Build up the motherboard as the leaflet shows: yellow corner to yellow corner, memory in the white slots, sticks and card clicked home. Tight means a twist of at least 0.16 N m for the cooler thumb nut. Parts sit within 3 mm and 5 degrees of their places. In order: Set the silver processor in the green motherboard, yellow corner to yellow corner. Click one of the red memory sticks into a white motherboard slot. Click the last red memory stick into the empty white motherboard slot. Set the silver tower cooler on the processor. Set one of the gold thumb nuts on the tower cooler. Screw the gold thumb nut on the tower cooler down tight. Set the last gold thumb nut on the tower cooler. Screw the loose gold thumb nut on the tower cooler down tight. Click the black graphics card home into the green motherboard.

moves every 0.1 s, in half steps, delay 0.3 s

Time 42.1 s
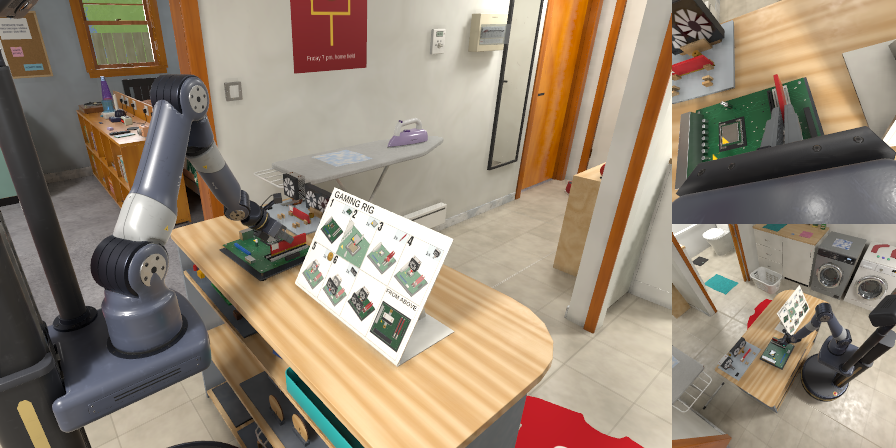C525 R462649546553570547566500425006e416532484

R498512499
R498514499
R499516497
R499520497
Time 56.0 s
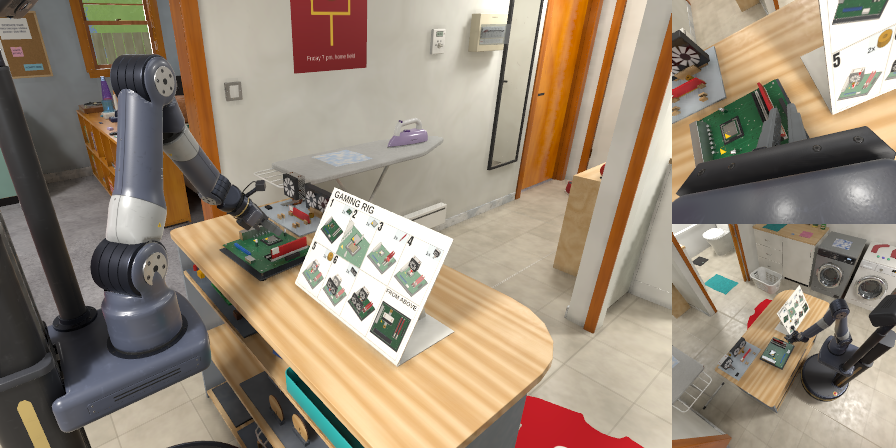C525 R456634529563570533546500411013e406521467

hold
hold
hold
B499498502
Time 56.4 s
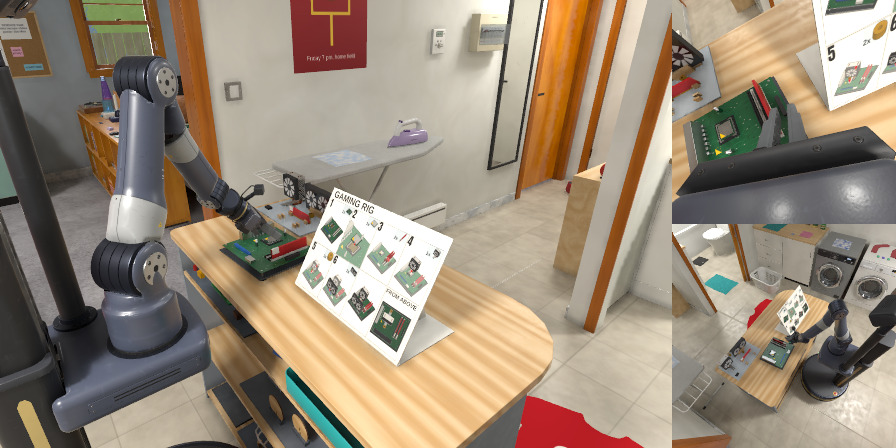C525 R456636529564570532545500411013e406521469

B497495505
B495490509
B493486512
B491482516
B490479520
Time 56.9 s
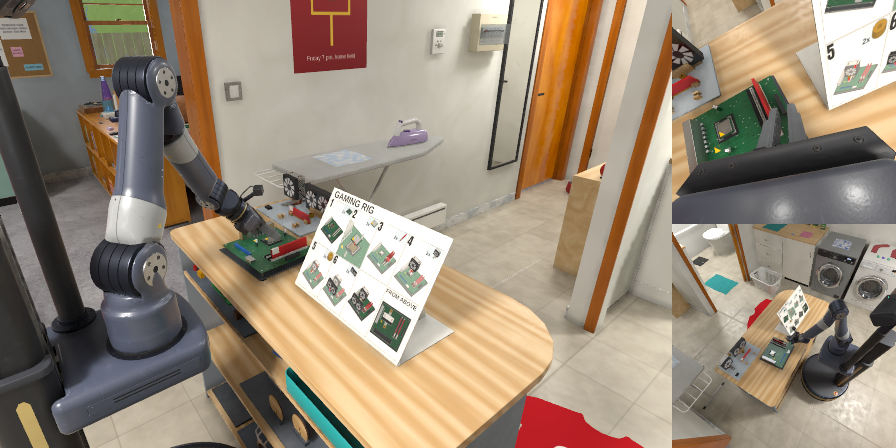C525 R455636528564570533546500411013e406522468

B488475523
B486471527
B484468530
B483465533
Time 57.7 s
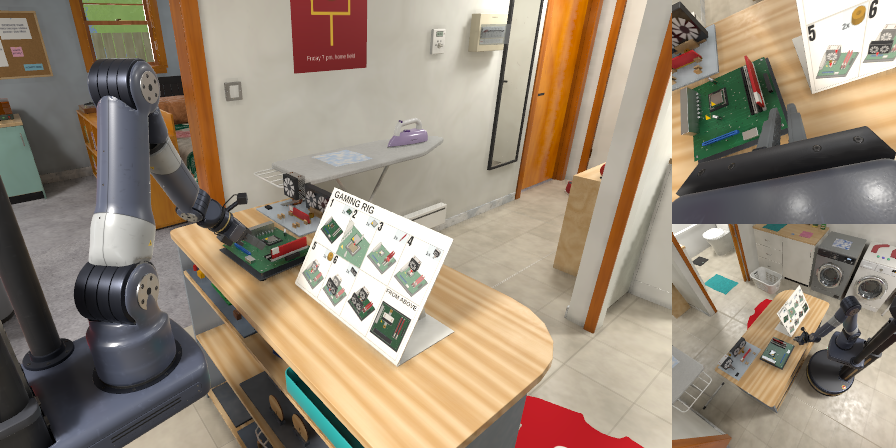C525 R445636512558570542558500419013e405522448

B476448548
B475445551
B474443552
B473442553
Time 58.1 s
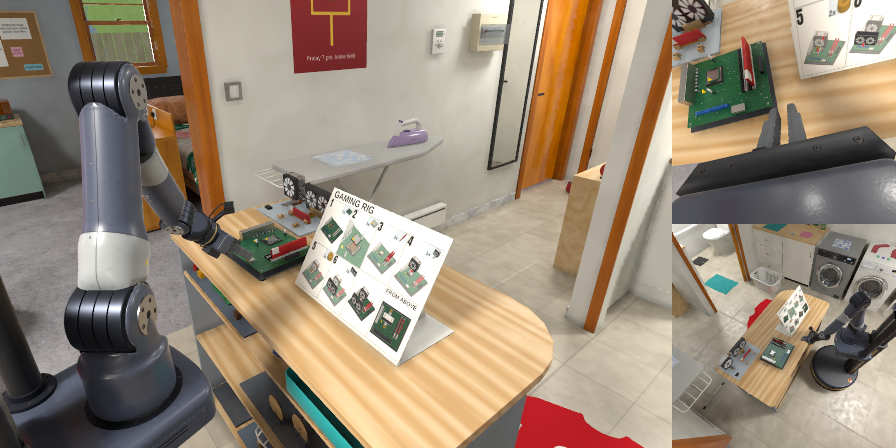C525 R438636498552570549569500427013e407522429

B472439556
B471436559
B471435560
B471435560
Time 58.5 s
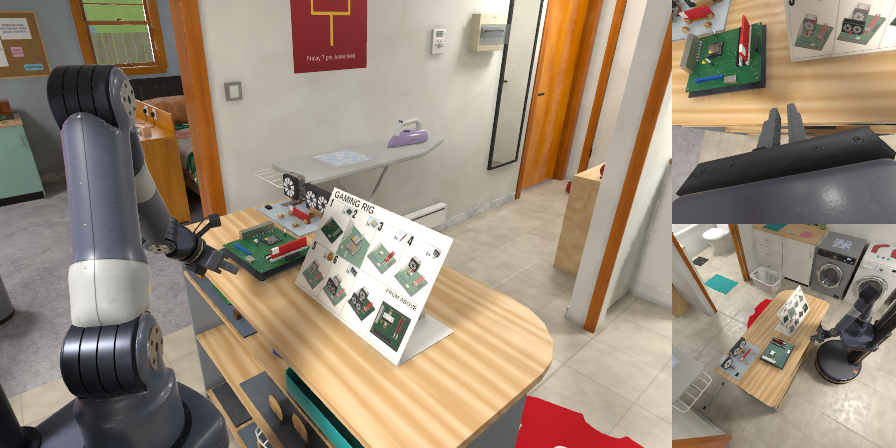C525 R433636479544570557579500439013e413522407

B470433561
B469432562
B469431563
B470432562
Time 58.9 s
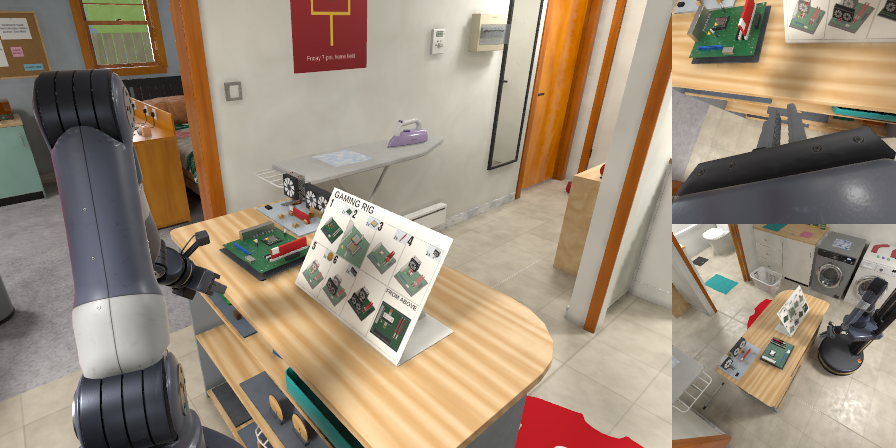C525 R431636460534570563588500453013e424522382

B470432563
B469431563
B469432563
B469432562
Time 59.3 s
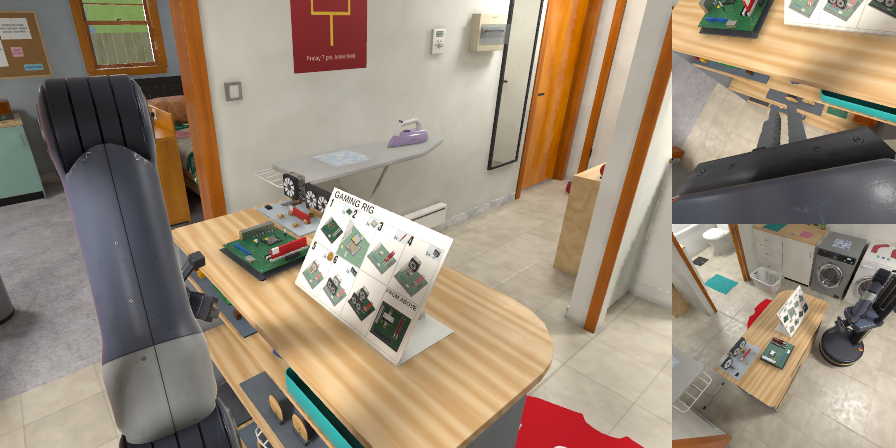C525 R432636434520570569596500472013e440522359

B470434560
B471435560
B471436559
B471437558
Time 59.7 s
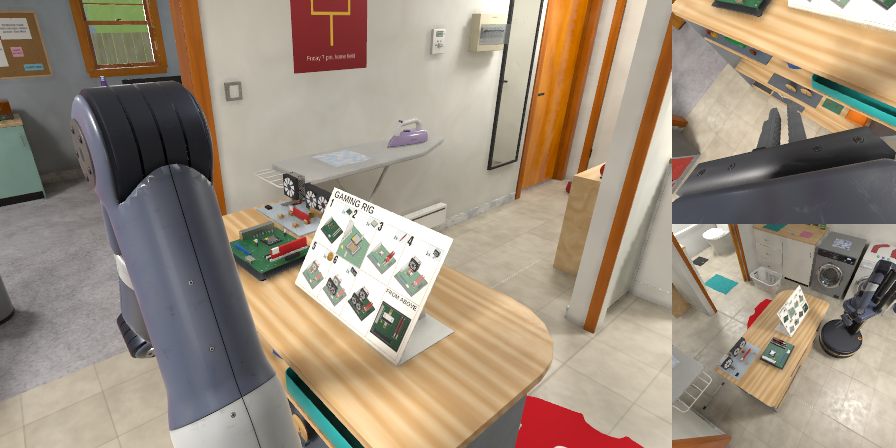C525 R438636414508570571599500489013e460522340

B472438556
B474441554
B474443552
B475446550
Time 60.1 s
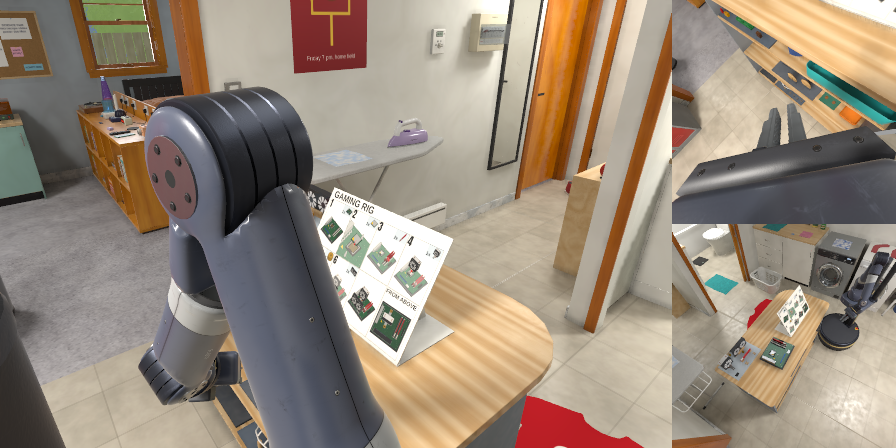C525 R448636391494570571600500509013e482522325

B476449548
B478452544
B479455541
B480458539
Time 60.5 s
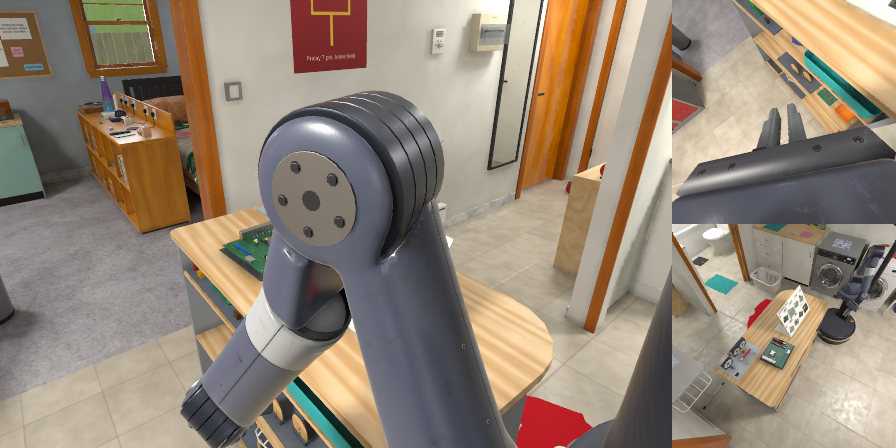C525 R459636376483570569597500524013e504522315

B481461537
B483464533
B485468530
B486472526
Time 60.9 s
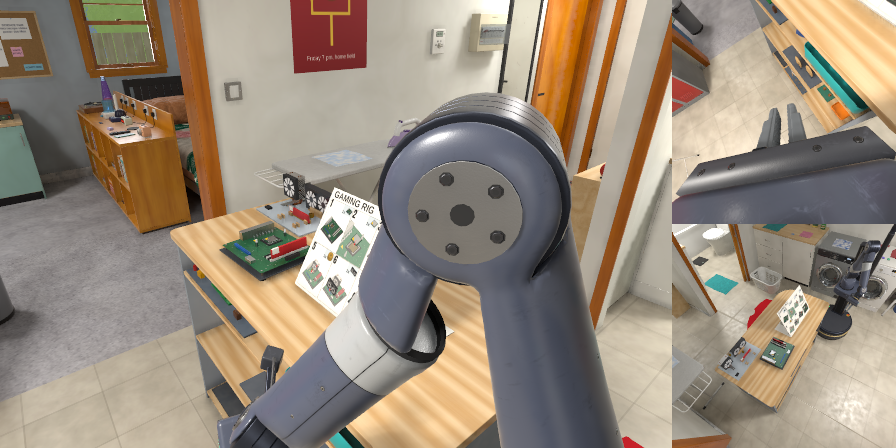C525 R468636366475570567594500535013e522522310

B488476522
B489479519
B492483516
B494487513
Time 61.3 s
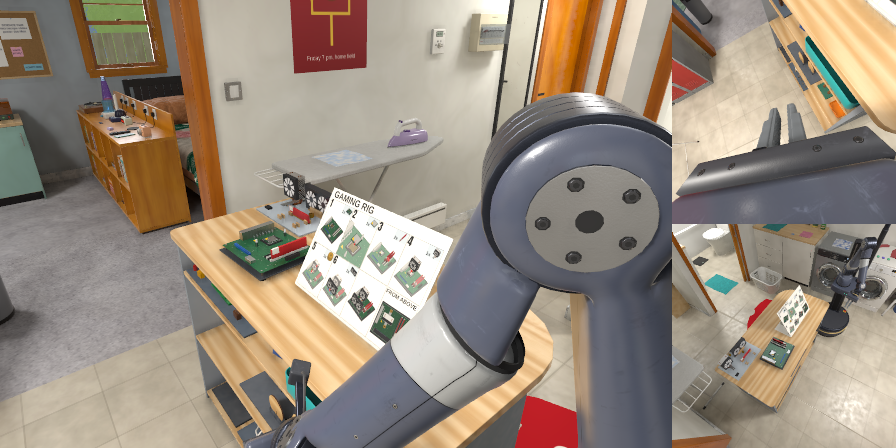C525 R478636358469570564590500544013e535522308

B496491508
B497495504
B499497501
B500492500
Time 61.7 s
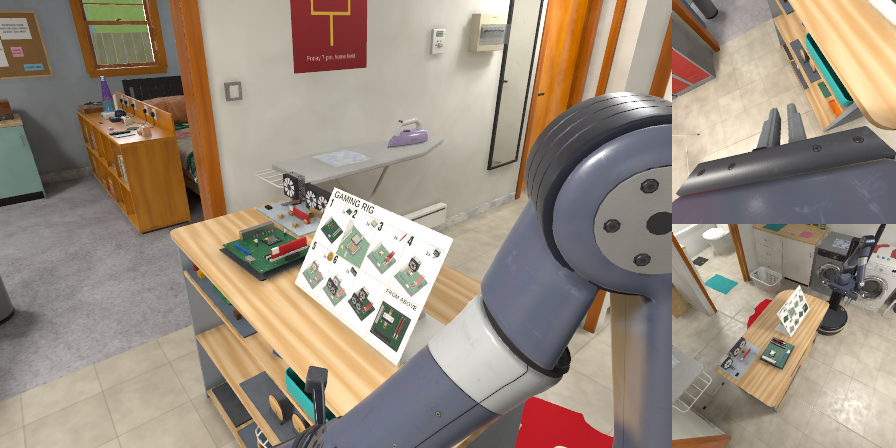C525 R482636355466570563588500548013e543522308

B500482500
B500472500
B500463500
B500455500
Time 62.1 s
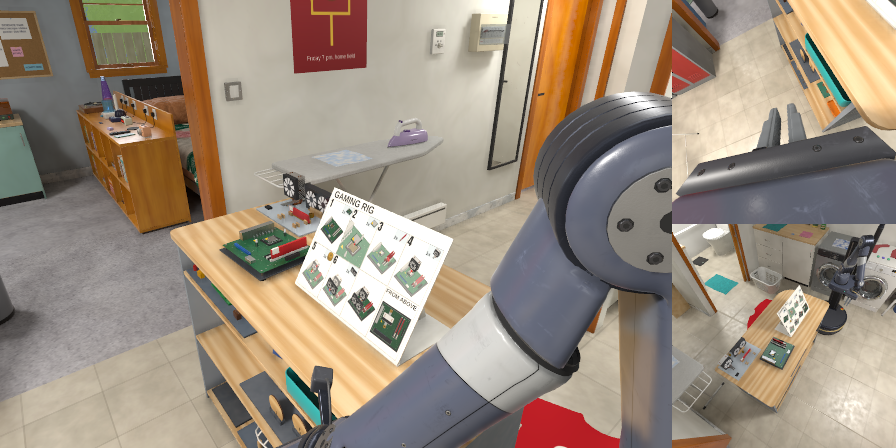C525 R484636356466570563587500548013e545522308

B500448500
B500442500
B500437500
B500434500
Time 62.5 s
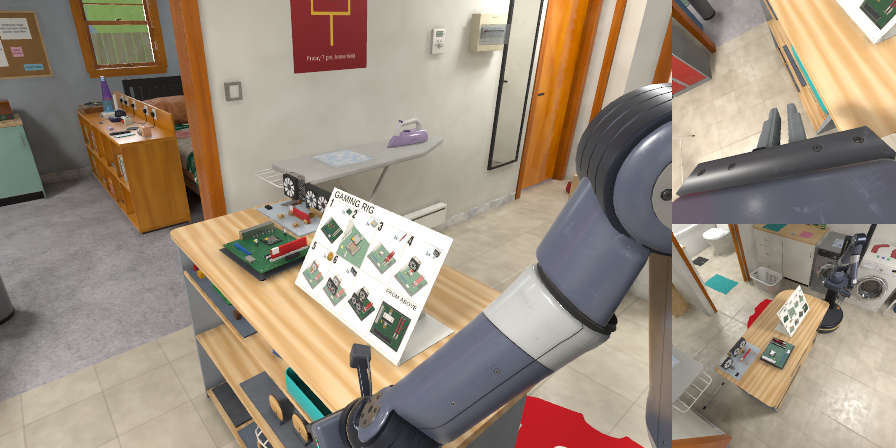C525 R498636367466570563587500548013e557522318

B500431501
B500432500
B500433500
B500436500
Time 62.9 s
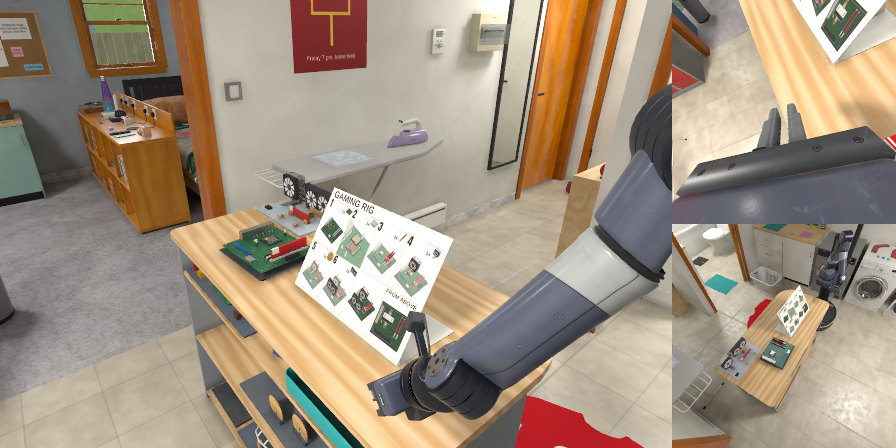C525 R519636385466570563587500548013e578522335

B500440500
B500446500
B500454500
B500462500
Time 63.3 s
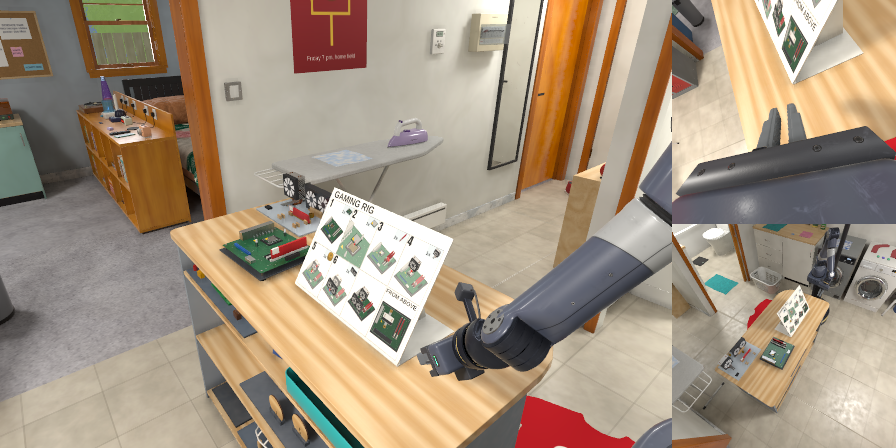C525 R541636403465570563587500549013e600522354

B500470500
B500480500
B500490500
B501496501
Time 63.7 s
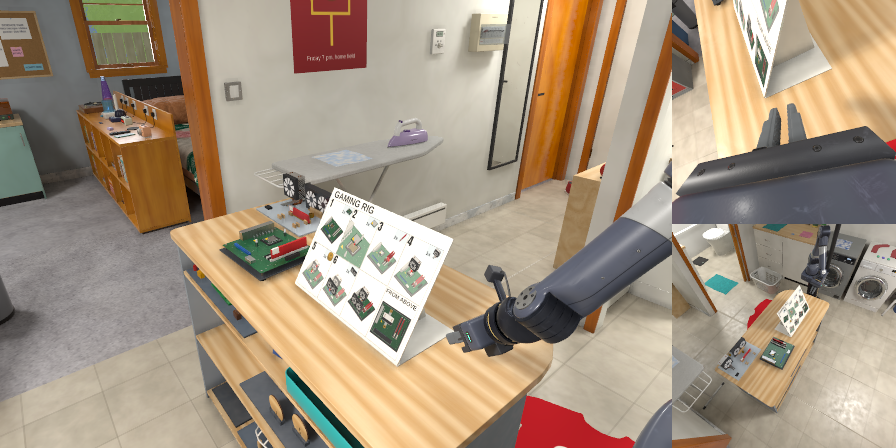C525 R556636416465570562587500549013e616522367

B501496503
B502493506
B503488509
B505484512
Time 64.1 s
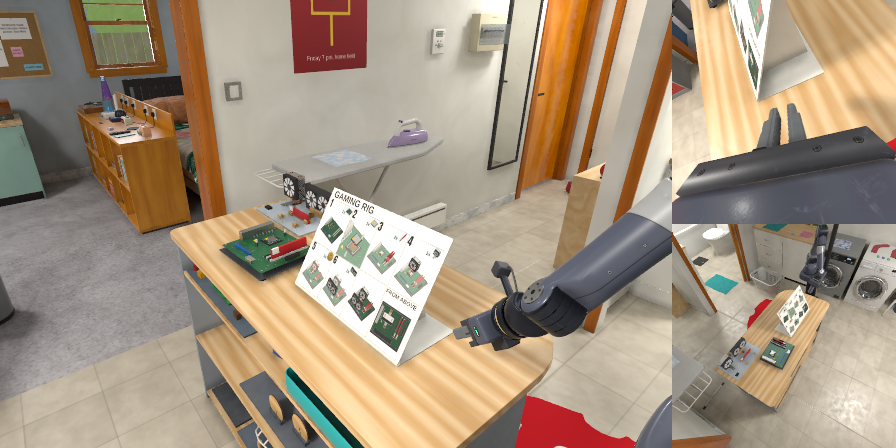C525 R559636418465570562587500549013e621522371

B506481514
B507478517
B508473520
B509470522
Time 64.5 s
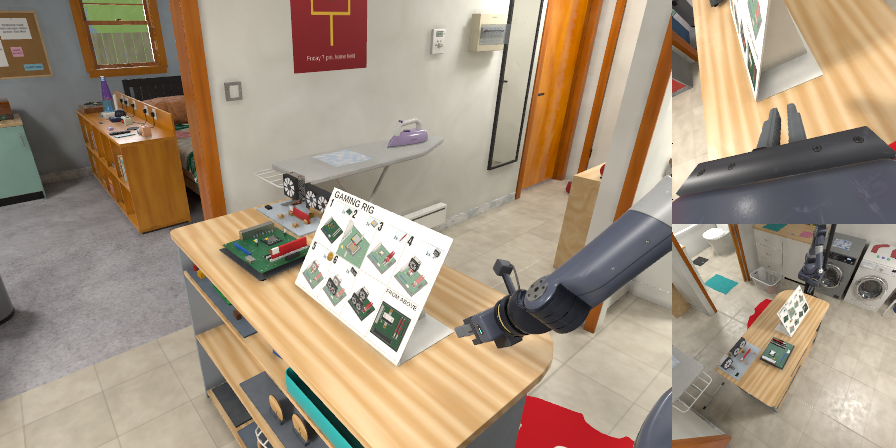C525 R560636419464570562586500551013e623522374

B511466525
B512463528
B513460531
B514457533
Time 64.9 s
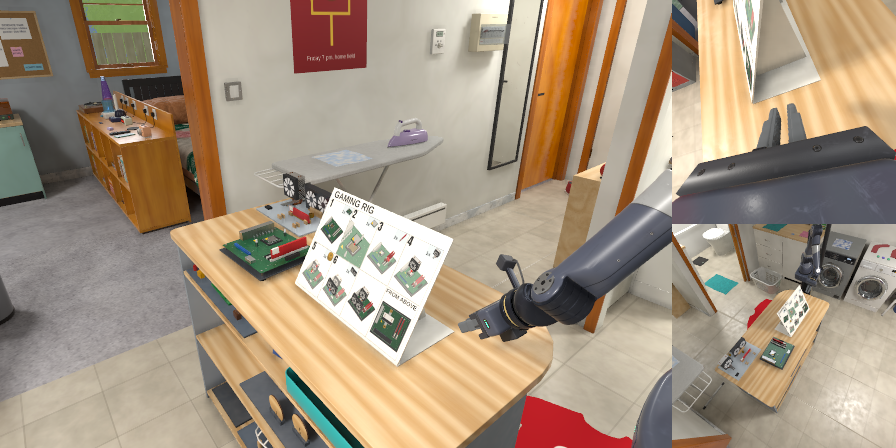C525 R563636423460570559583500556013e628522381

B515454535
B516451537
B517448539
B518445542
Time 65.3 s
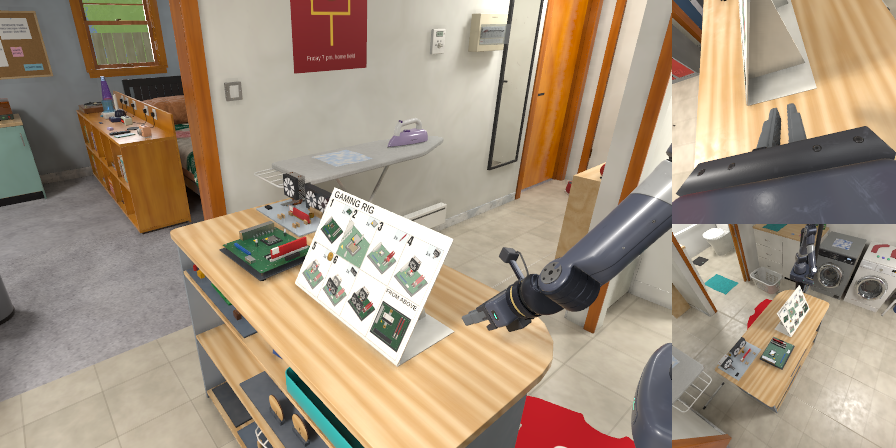C525 R566636430454570555577500564013e635522393

B519443543
B520441544
B521438547
B522437549
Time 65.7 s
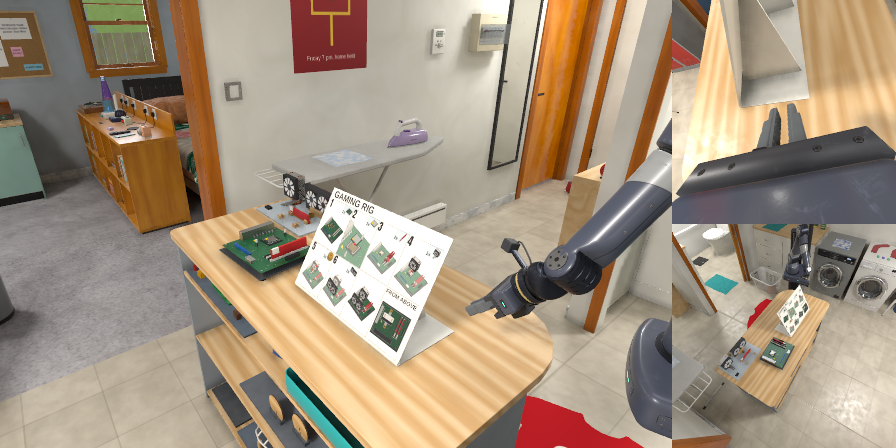C525 R570636438448570549568500573013e642522410

B522436549
B523434550
B523432551
B523432552
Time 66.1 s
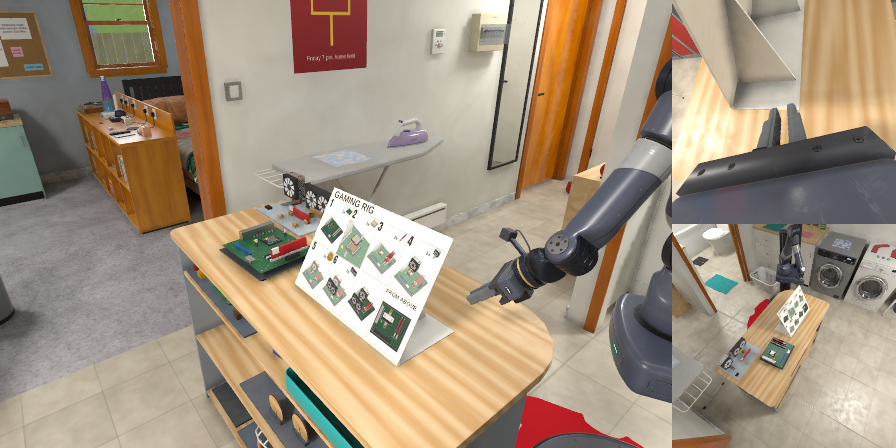C525 R572636448441570541557500582013e648522430

B524431553
B525429554
B525428555
B524429554
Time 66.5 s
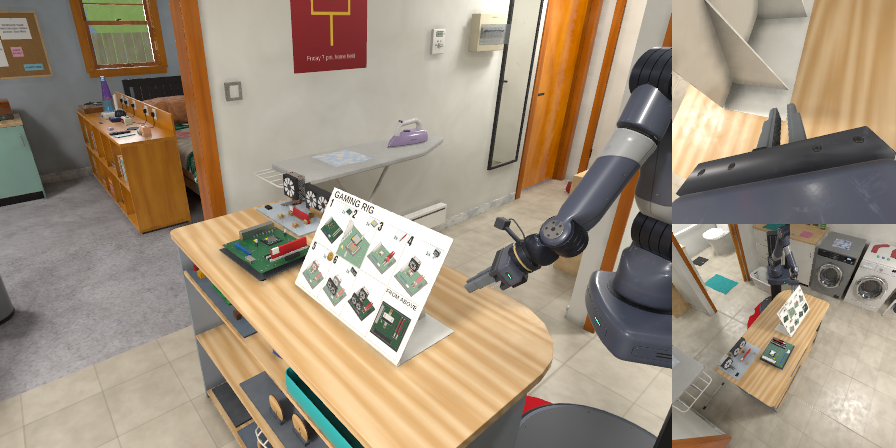C525 R574636458436570533545500589013e651522453

B525428555
B525428555
B525429554
B524429554
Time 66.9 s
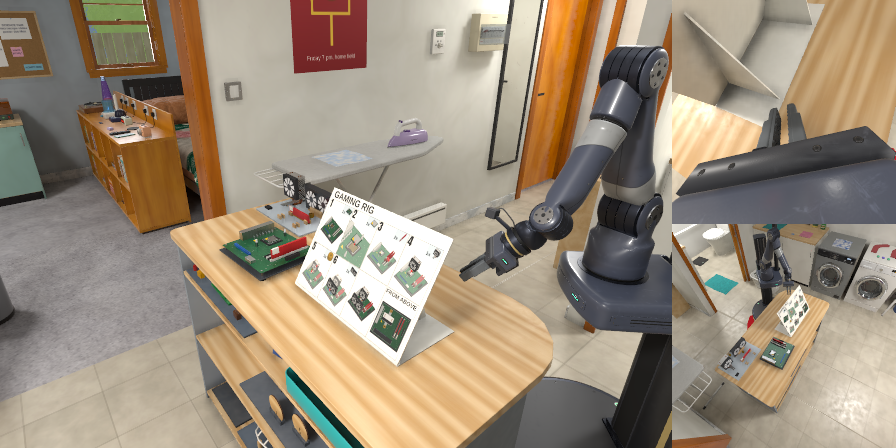C525 R573636470432570522530500595013e650522478

B524430553
B524430554
B524431553
B523433551
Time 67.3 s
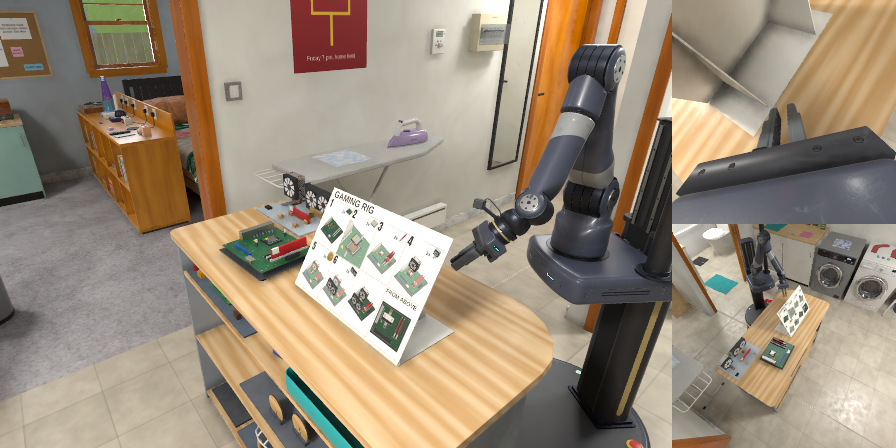C525 R571636483429570509512500599013e646522502

B522434550
B521436548
B521438547
B521440546
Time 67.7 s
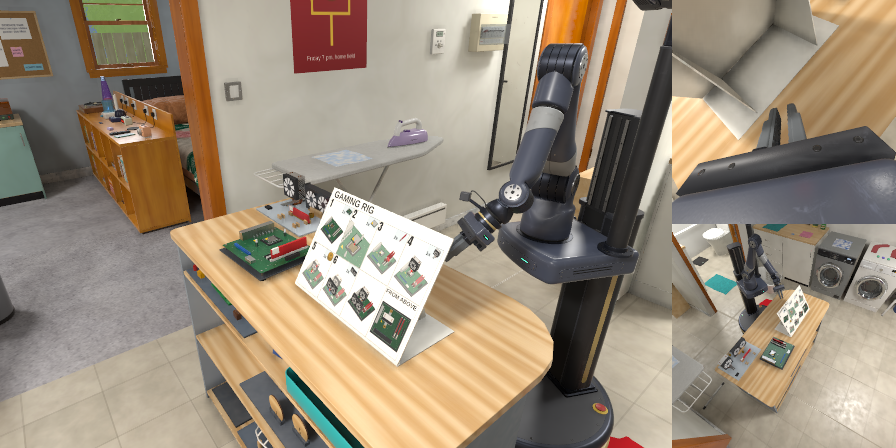C525 R567636493429570499498500600013e637522525

B520442544
B518444542
B518446541
B517450538
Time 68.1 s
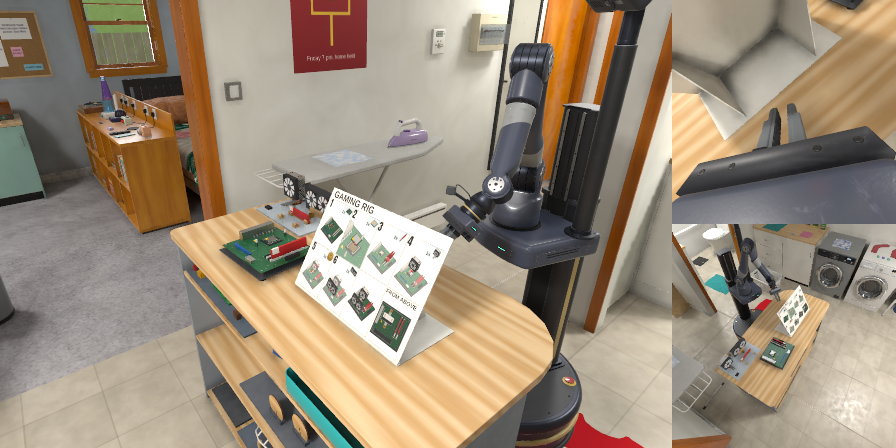C525 R561636503430570487482500598013e627522544

B516453536
B514456534
B513458532
B512461529
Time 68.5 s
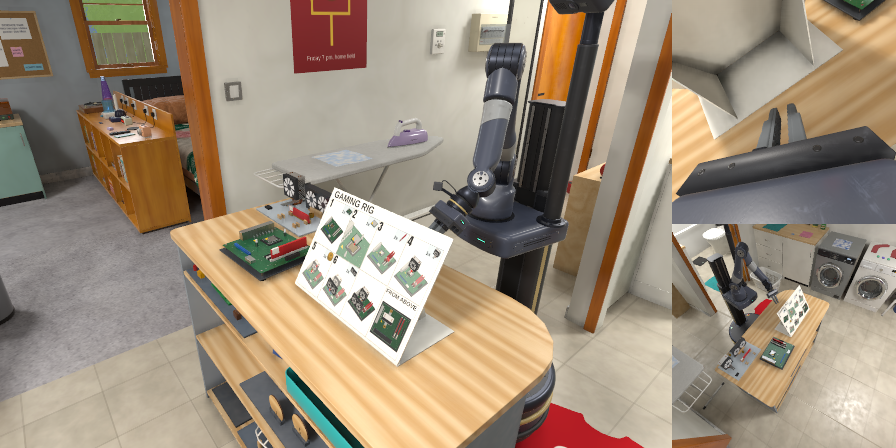C525 R555636510432570479470500595013e615522559

B511465526
B510468524
B509472521
B508476519
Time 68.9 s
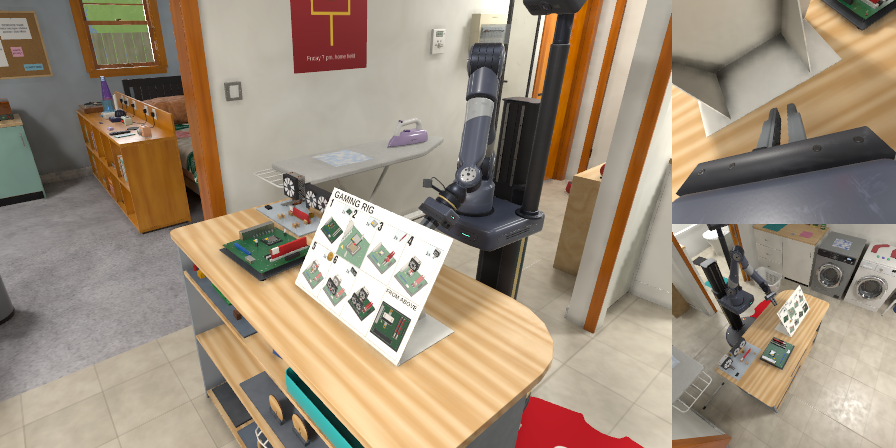C525 R551636515434570473462500593013e605522570

B507479516
B505482513
B504486510
B503490508
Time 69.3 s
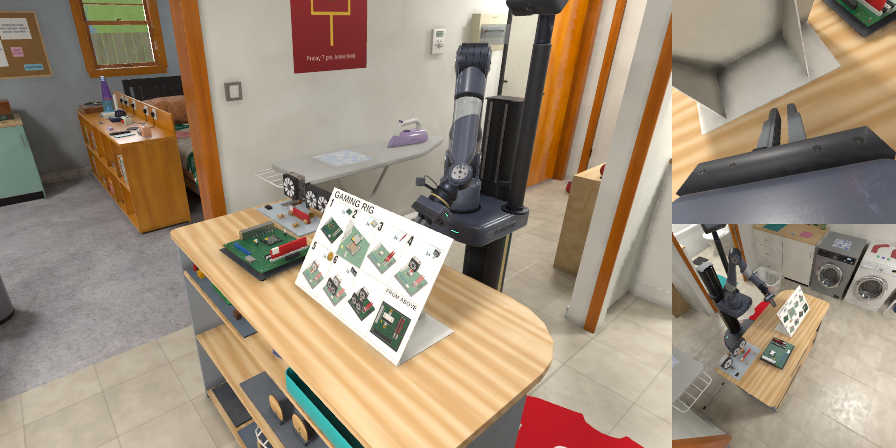C525 R547636518436570468456500590013e598522576

B502494505
hold
hold
hold
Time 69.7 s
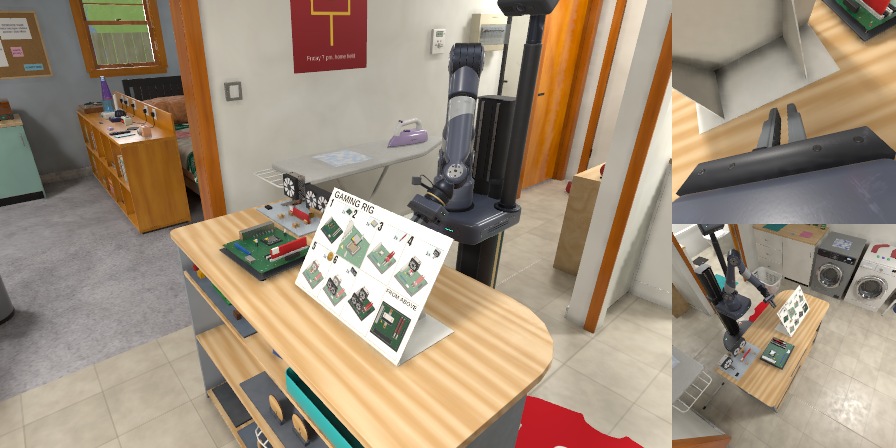C525 R546636519437570467453500588013e594522580

B499505499
B497518498
B494533496
B493544494
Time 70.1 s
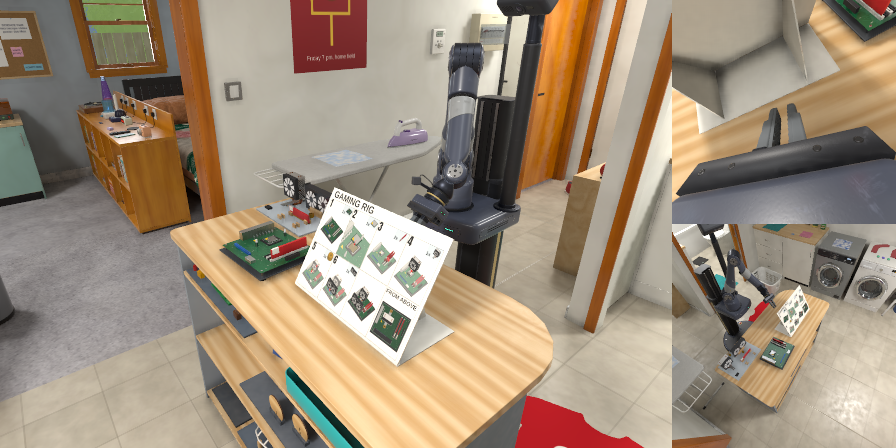C525 R546636519437570466453500588013e594522580

B492545494
B494537496
B496523497
hold
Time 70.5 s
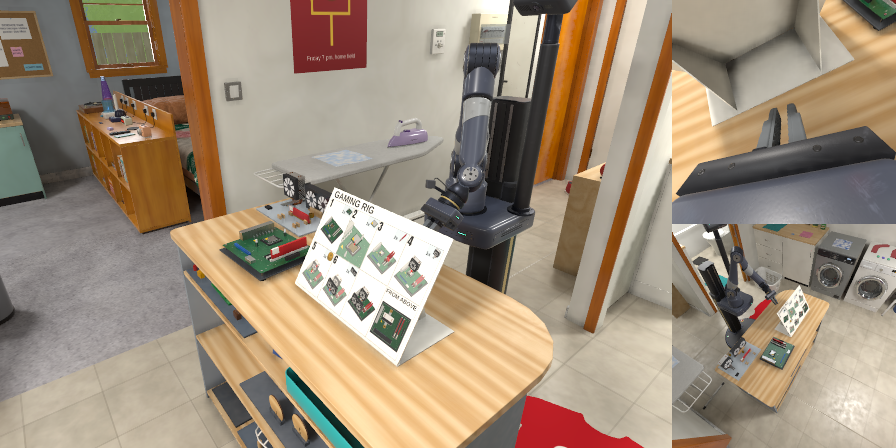C525 R556636510436570467454500589013e603522572

hold
hold
hold
R491502511500504500513
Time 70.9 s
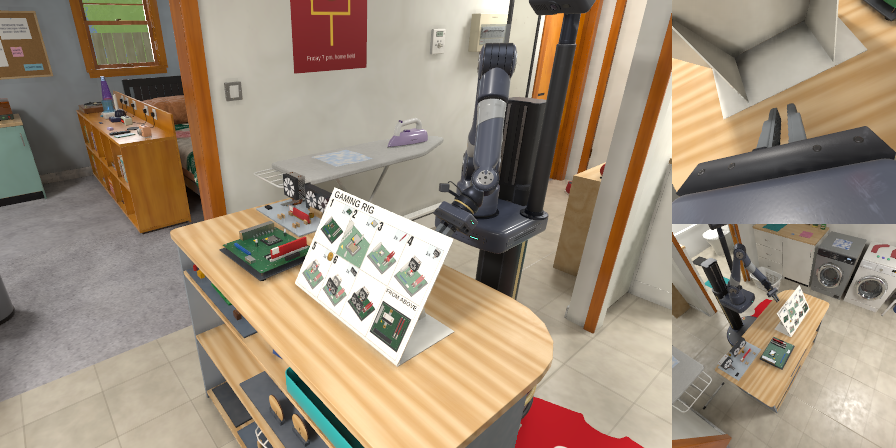C525 R561636505436570468455500589013e611522564

R479502526500508500500
R461500549500516500500
R446500569500524500500
R434500581500528500500
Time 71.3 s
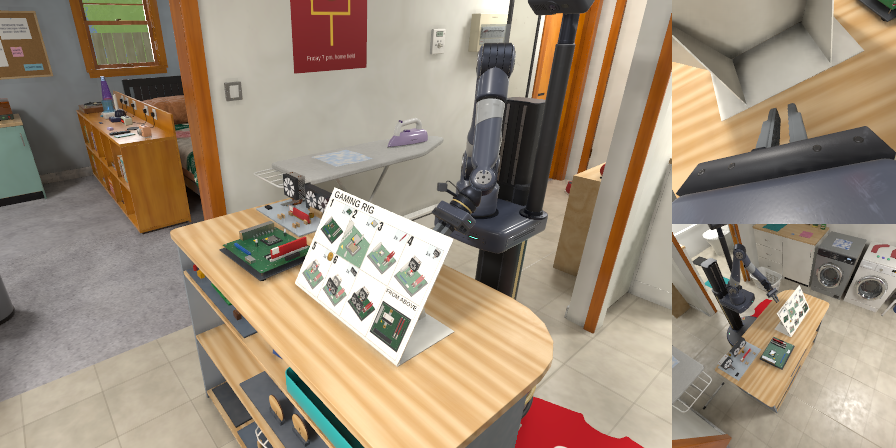C525 R559636507436570469457500590019e610521565

R429500588500530500500
R429500590499530502500
R431500589499530502500
R430500590500530500500
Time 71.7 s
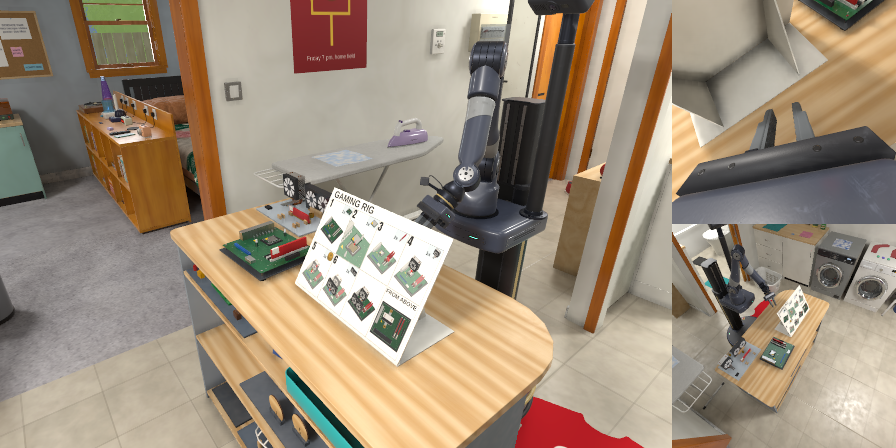C525 R547636522431570481473500596026e606520569

R429498590502530501500
R429498588502532501500
R429500590500532500500
R430500590499530502500
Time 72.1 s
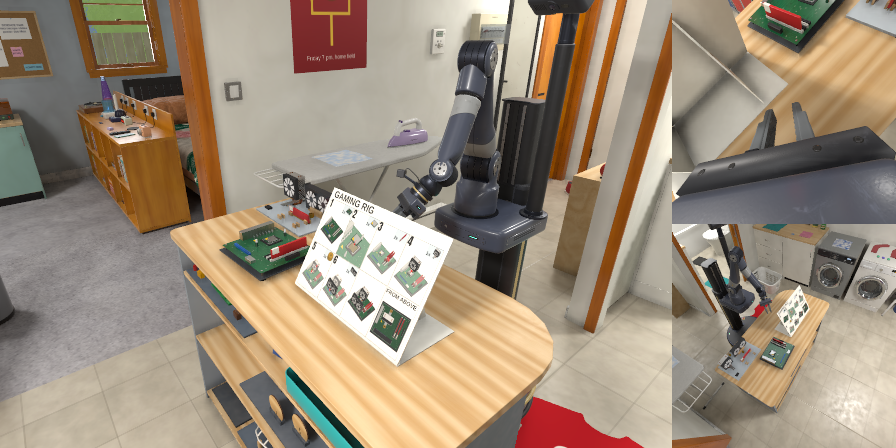C525 R532635541429570496495501600026e600520574

R430500590502530501500
R429498588502532501500
R429500588500532500500
R430500590499530502500
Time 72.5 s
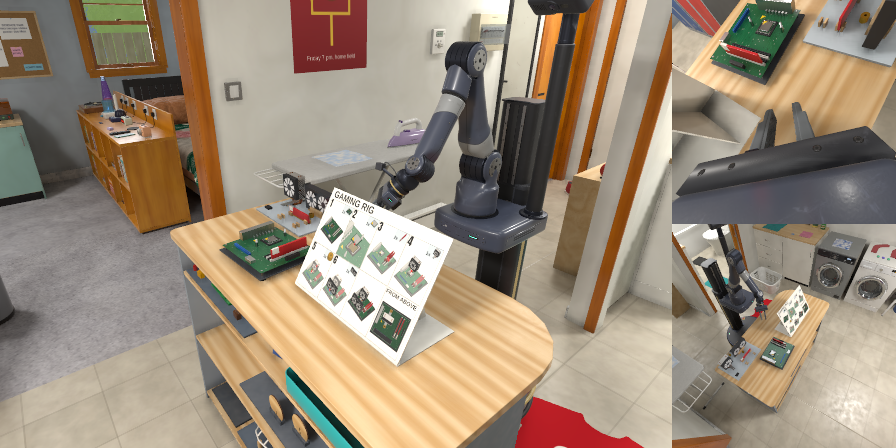C525 R518635558429570510515501599026e593521578

R431498589499530502500
R431498589500530500500
R429498588502532501500
R432498587502532501500
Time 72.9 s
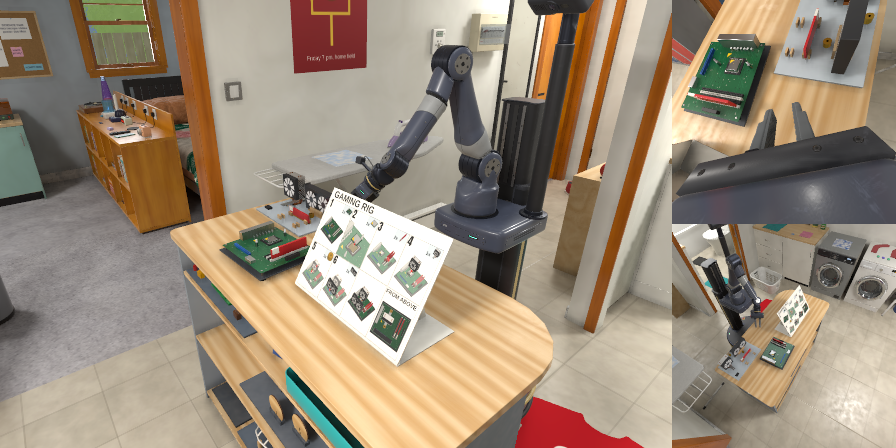C525 R503635578434570526537501593026e585523583

R432500587500530500500
R432500587500530500500
R432500587502530501500
R437504580501528503500
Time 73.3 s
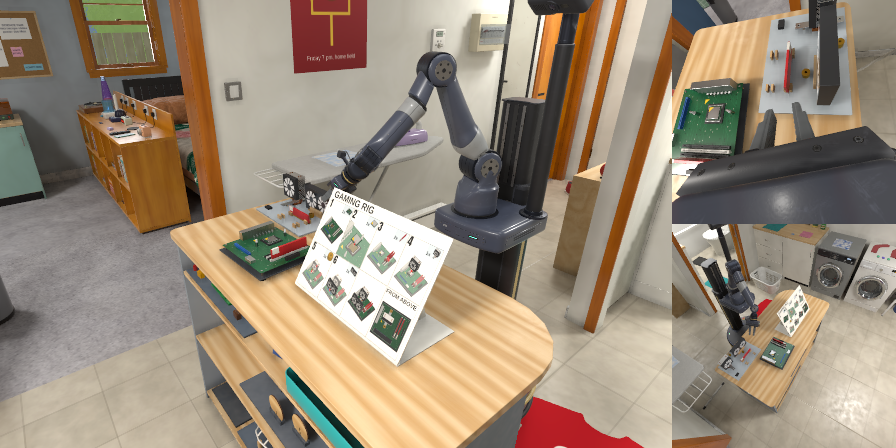C525 R486634600443570543560501580026e574527587

R447512567499524502500
R468520541500514500500
R487526516
R497518503
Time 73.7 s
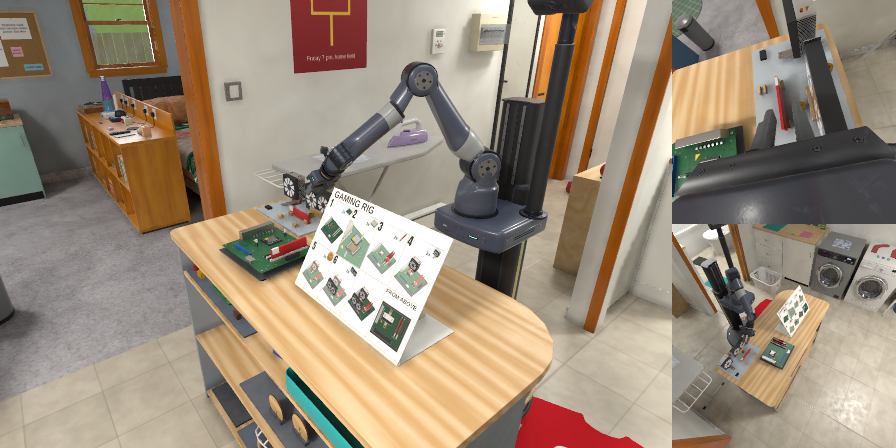C525 R472635618453570554576501565026e563535592

hold
hold
hold
hold
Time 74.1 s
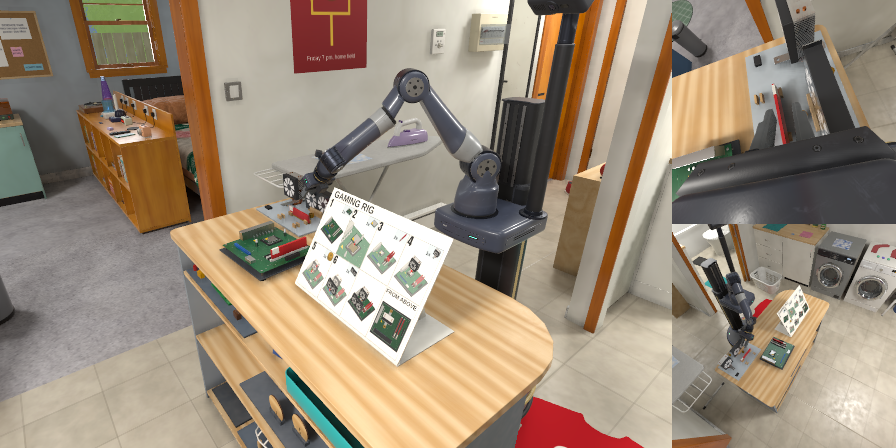C525 R469639622456570556579501562026e557540594

hold
hold
R501500498
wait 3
R494508504500502500500
R486518507
R476530512
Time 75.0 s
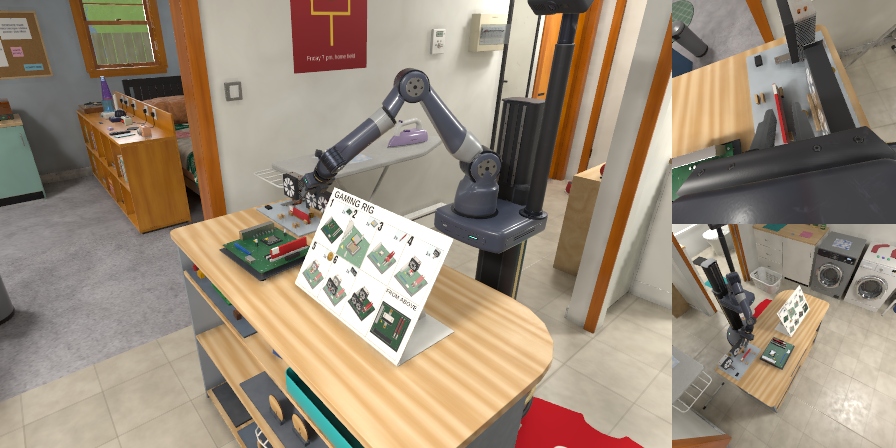C525 R469638621455570556579501562026e557539594

R469540513503500499500
R464546513
R469548513
R481550509500502500500
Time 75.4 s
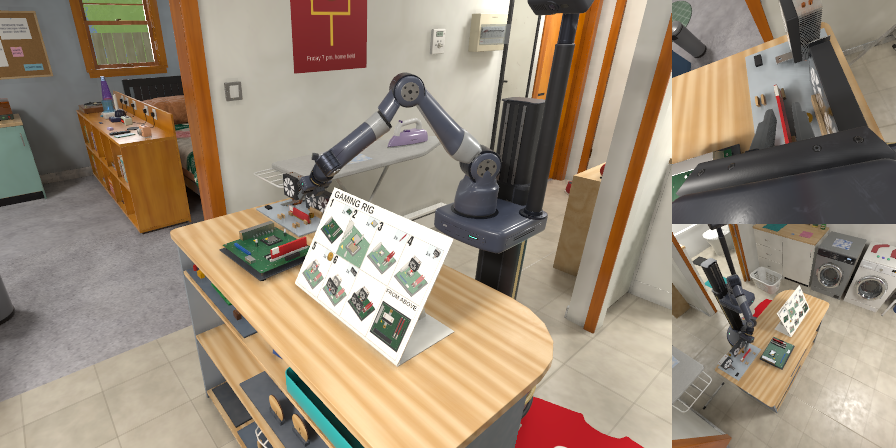C525 R466642623456570556579501561026e554543594

R495548502
R500536500
R502524501
R502514501
